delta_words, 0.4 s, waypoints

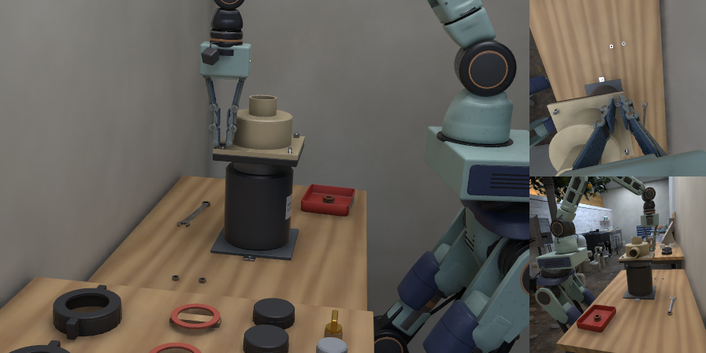R -69 322 1361, -1 100 0, -100 -1 5, 12. Camera 571, 1 28 96, 100 -4 0

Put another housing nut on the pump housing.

R down 3 cw 28 close 12
